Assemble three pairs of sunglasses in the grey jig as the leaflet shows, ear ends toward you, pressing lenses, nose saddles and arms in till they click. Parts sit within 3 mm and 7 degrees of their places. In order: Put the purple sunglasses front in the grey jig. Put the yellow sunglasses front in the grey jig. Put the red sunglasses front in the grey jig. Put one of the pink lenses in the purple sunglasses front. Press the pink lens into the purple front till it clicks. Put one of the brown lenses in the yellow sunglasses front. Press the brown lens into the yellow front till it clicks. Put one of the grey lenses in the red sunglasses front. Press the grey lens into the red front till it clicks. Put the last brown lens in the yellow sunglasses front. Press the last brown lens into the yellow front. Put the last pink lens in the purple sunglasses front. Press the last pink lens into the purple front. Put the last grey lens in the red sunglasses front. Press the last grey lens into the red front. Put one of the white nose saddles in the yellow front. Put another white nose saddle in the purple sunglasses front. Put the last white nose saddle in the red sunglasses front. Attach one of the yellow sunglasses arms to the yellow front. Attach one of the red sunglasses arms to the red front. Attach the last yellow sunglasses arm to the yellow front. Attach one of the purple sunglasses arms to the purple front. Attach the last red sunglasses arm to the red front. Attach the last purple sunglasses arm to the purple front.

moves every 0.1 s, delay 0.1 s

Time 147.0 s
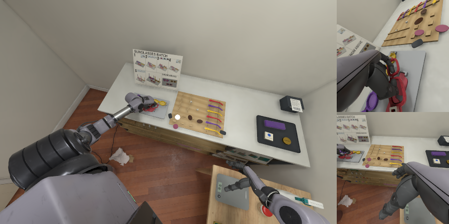C565 R568645242443582496544534583096t515488623i526605624m505606625r484606622l460602603e564639158 L463712361499600500412499452008t515471608i522441610m505455564r488457557l472460552e402637286 E546565

L481515504500534499500
L485514503500526499500
L490510502499517500500
L495506501499509500500
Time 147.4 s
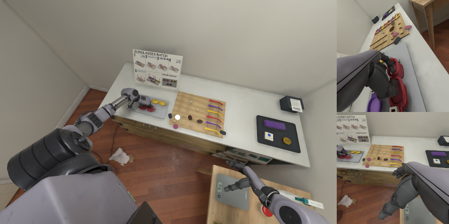C565 R569645242443582496544534583096t515488623i526605624m505606625r484606622l460602603e564639158 L455717363500600501400500498008t515471608i522441610m505455564r488457557l472460552e406633298 E546565

hold
hold
hold
hold
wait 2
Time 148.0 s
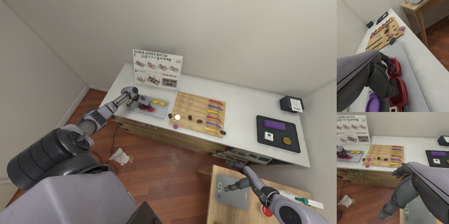C565 R569645242443582496544534583096t515488623i526605624m505606625r484606622l460602603e564639158 L454719363500600500400500506008t515471608i522441610m505455564r488457557l472460552e409633300 E546565

hold
hold
L501499500
hold
hold
Lt502495499i500505498
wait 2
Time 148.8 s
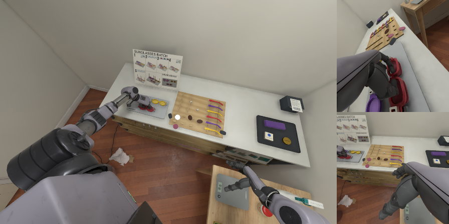C565 R569645242443582496544534583096t515488623i526605624m505606625r484606622l460602603e564639158 L454719363500600500400500506008t515471609i522441610m505455564r488457557l472460552e409633300 E546565

hold
hold
hold
L501503501500502500500
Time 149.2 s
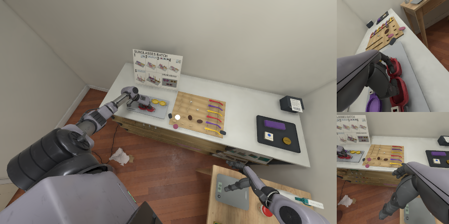C565 R569645242443582496544534583096t515488623i526605624m505606625r484606622l460602603e564639158 L454719363500600500400500506008t516471609i522441610m505455564r488457557l472460552e409633300 E546565

L502505501500504500500
L502504500
L500503500
L500503500
